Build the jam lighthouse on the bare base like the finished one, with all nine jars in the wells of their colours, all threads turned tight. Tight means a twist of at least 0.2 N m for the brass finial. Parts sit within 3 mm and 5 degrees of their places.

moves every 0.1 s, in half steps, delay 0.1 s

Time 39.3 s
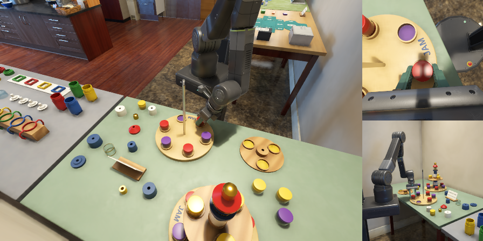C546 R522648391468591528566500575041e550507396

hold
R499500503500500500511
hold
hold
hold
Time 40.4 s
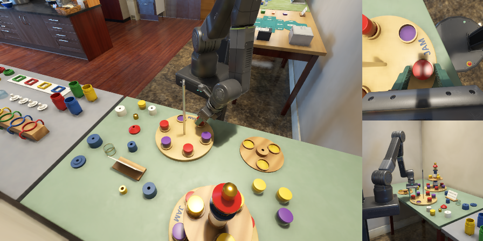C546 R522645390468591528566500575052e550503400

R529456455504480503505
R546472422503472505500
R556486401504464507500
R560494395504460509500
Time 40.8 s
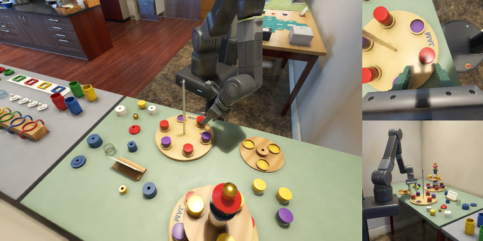C546 R530637377461589524552500585052e556503402

R558498396504458509500
R557502398503458510500
R556504401502456508500
R555506404502456508500
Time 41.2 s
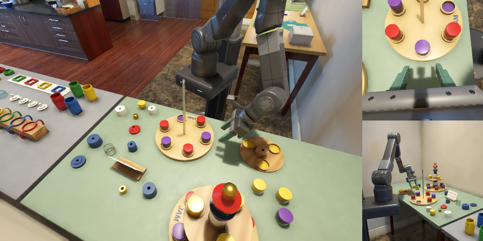C546 R544637352448585511520500598057e566512397

R556506406500456509500
R556504406498456510500
R555502404498456510500
R554500402498454510500
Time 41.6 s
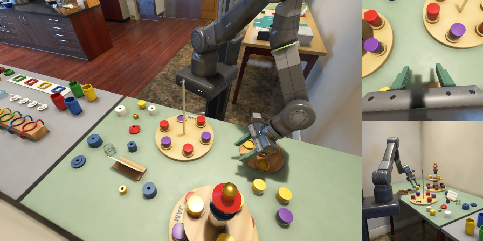C546 R557638331441581493487499599057e574521393

R558500400495454509500
R559500398495456509500
R560500395495458507500
R558502396495462507500
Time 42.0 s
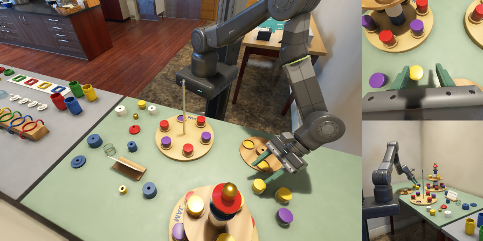C546 R570638309442576472456499590057e580532388

R552504410494468505500
R541506429495476504500
R528506448496482502500
R520512463498488501500
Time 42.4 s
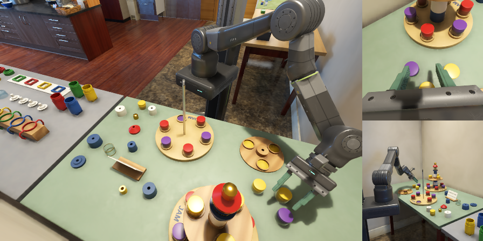C546 R579640294445573461441499581057e583542384

R511510477
hold
R500498500497498499500
hold
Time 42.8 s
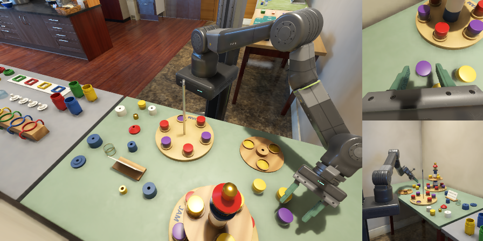C546 R581641290446573458438500579057e583546383

hold
hold
R492520497
R486538494
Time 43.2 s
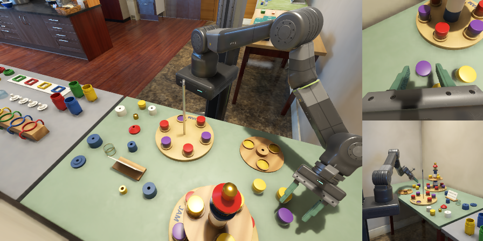C546 R580644289446573457438500578057e583546383

R485544492
R489534492
R491528495
R492518497500500500473
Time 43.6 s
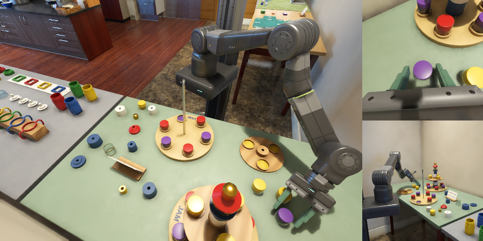C546 R578651287447573457438500578057e582553380

R495510498
hold
hold
hold
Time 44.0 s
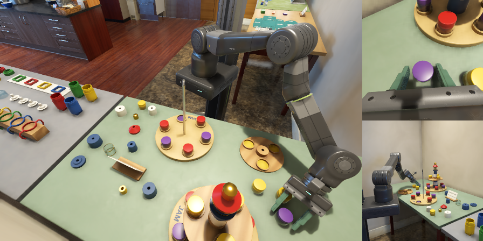C546 R577653287446573458438500578041e582554379

hold
R499494503
R499480503
R497460504
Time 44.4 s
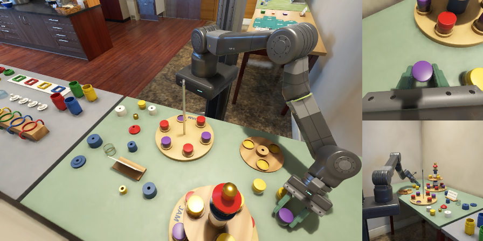C546 R577651287446573458438500578041e582553380

R495440509
R487428520
R467434545500502500500
R445450574500506500500
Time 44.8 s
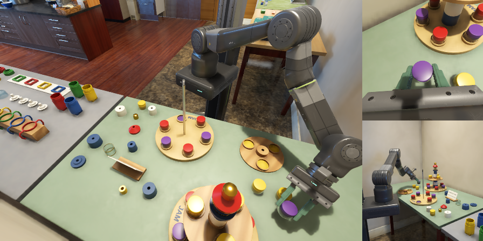C546 R574638292446573458438500578041e579539384

R435470594500512500500
R436486605500518500500
R438492609502522499500
R438492611503522501500
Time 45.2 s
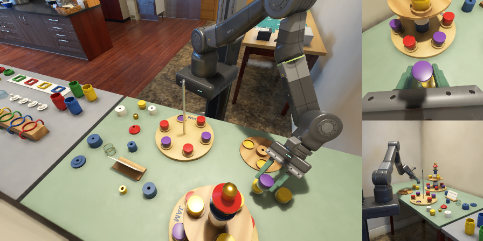C546 R560634313442573464447501585041e574523391

R439490612501524502500
R442490613500526500500
R442490613500528500500
R440490614501530502500
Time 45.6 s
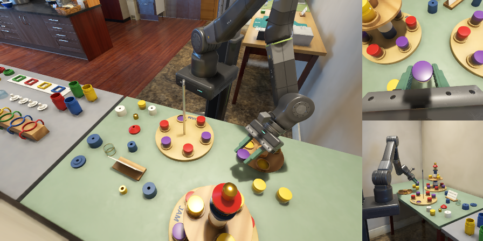C546 R546632339436573476466501594041e570512398

R439492612501528502500
R438494611502528499500
R433496609502528499500
R429496604500526500500
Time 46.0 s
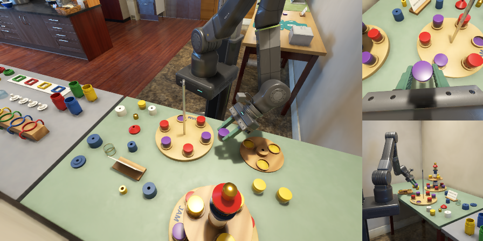C546 R532631363433573490485500599041e565505404

R425500601500524500500
R423504598500522500500
R418506592501520502500
R414510587501516502500
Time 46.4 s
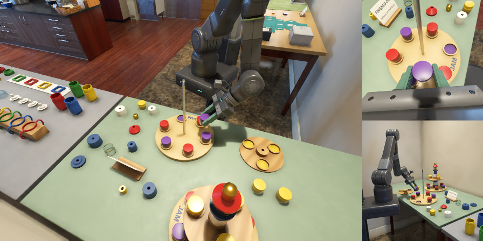C546 R518631381432573499499500600041e557501405

R416514579
R424516573
R440518559
R453518545
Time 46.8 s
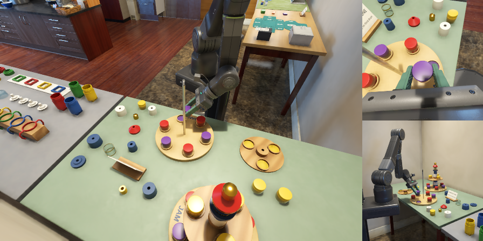C546 R502635396431573501502500600041e544502400

R470522530500502500500
R482522518
R491514509
R497504504
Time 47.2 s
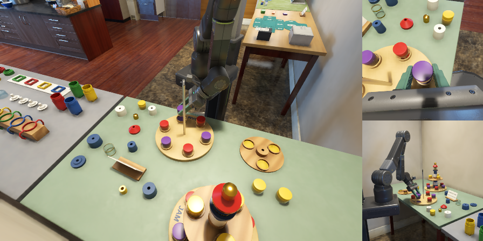C546 R497639400431573502503500600041e538506395

hold
hold
R499516503
R499532503
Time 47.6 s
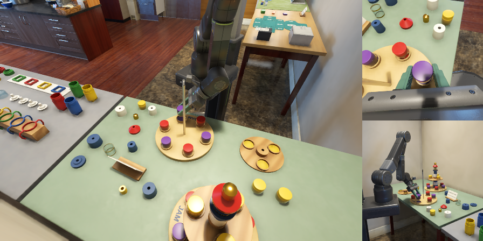C546 R497642400431573502503500600041e537508393

R498534501
R501528502499500498500
R501522502
R501514502
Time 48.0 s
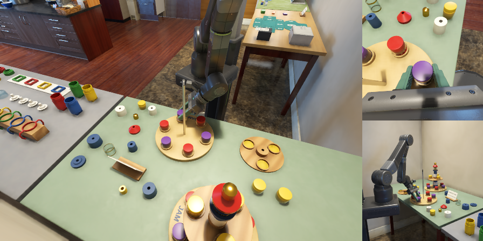C546 R497647400432573502503500600041e536515387

R498506501
hold
R499500503
hold
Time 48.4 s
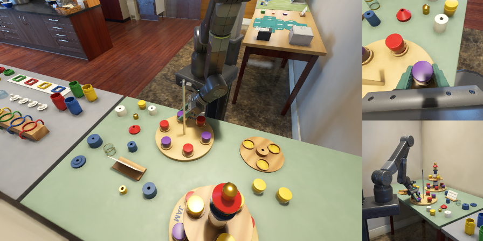C546 R497648400432573502503500600041e535516386

R501500502500500500511
hold
hold
hold
hold
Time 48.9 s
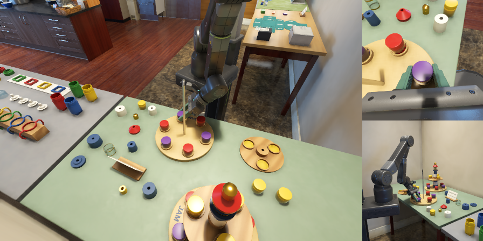C546 R497648400432573502503500600052e536516386

hold
R499496503
R505482502
R510464502
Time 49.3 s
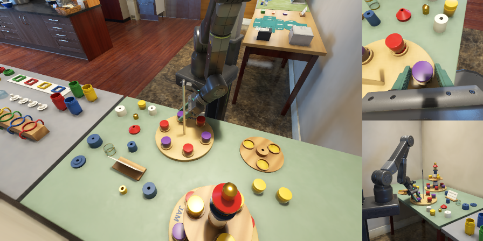C546 R497647400432573502503500600052e536514387

R503454501
R482452500500500500523
R438464497
R397480495
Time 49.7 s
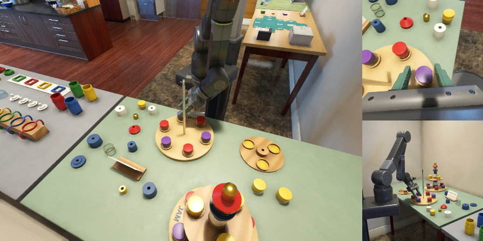C546 R493638399432573502503500600052e532505396

R377490494
R374492493
R377496489
R378502484
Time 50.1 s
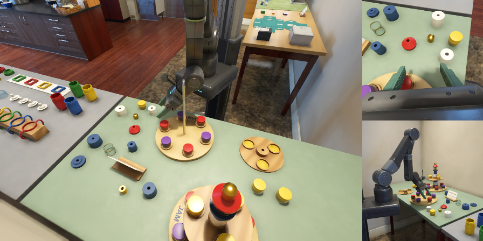C546 R463637397432573502503500600075e503503403

R380506474
R385508465
R388506455
R391502447
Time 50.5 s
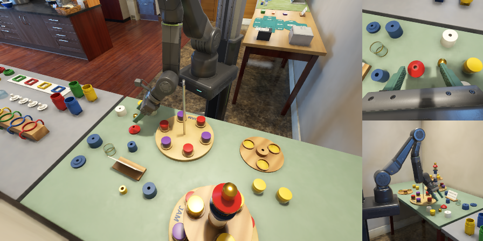C546 R441638390432573502503500600075e487507408

R393502441
R397500439
R401500439
R410502444
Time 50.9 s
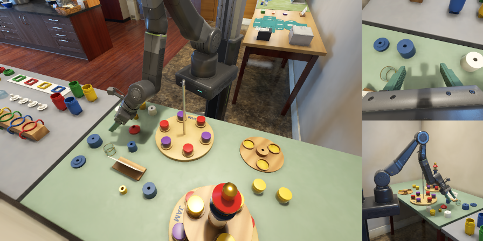C546 R418639378432573502503500600075e479513407

R427504451
R445506460
R462510472
R476512483
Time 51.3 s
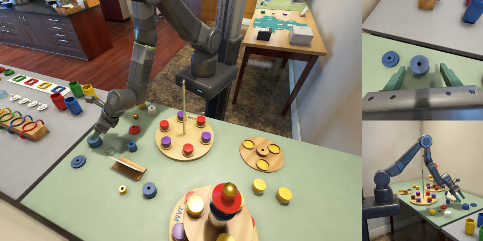C546 R405640369432573502503500600075e475520404

R489510492
R496502497
hold
hold
hold
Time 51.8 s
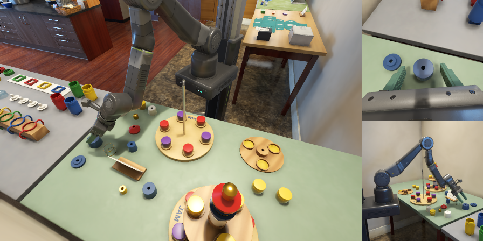C546 R403642368432573502503500600075e474522403

hold
R503498501
hold
R503498501
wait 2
R494522501
R486544503
R481550503
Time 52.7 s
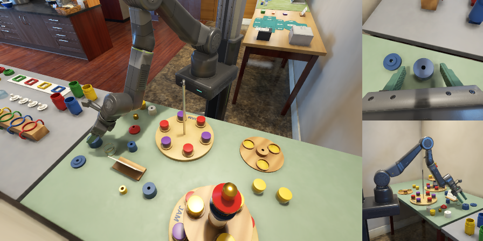C546 R402646368432573502503500600075e471525402

R483540502
R490530503
R492522502500500500472
R496512502
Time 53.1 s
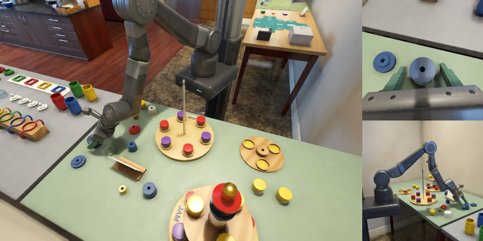C546 R399653368432573502503500600075e467532401

hold
hold
hold
hold
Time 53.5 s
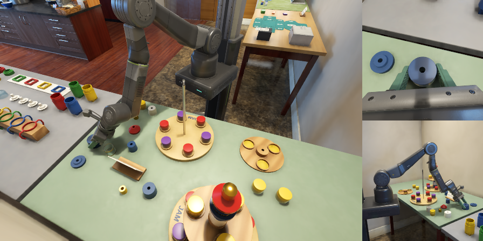C546 R399654368432573502503500600057e467532401

R500494500
R500478500
R503460501
R511440504500498500500
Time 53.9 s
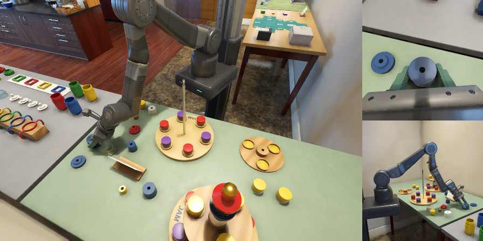C546 R398650368432573502503500600057e468529402

R520424504500496500500
R540412505500496500500
R563406507501496502500
R584412508501494502500
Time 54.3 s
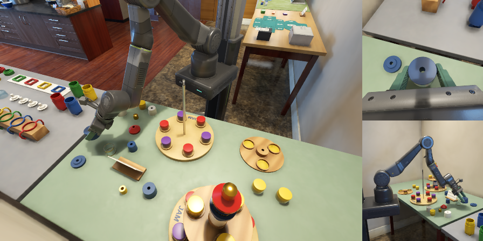C546 R405635369432573500500500600057e478514407

R594422510500492500500
R597426510500492500500
R598426510500494500500
R597424508500494500500
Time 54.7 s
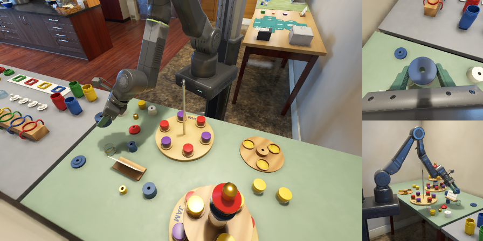C546 R424618371432573496495500600057e495498415

R596422509500494500500
R593420508502492499500
R593420508502492499500
R592420506500494500500
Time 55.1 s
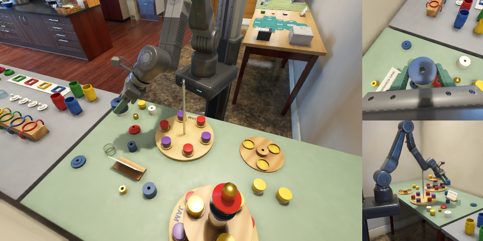C546 R445601372432573493489500599057e513486427

R595420507500496500500
R597422506500496500500
R599426507
R601432506
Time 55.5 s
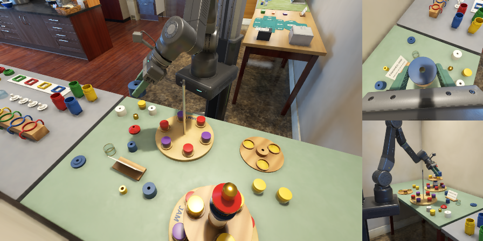C546 R465585373432573490486500599057e527479443

R606438506501500497500
R610450506
R614462509
R614478509
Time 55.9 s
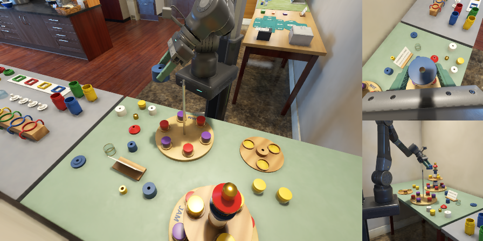C546 R491572375432573490485500599057e533476455

R608494507
R589502505
R572504505
R554504505
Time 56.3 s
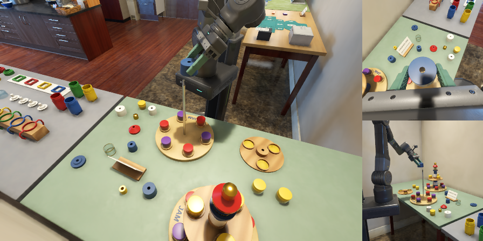C546 R509571377432573490485500599057e537476456

R539504503
R521502501
hold
hold
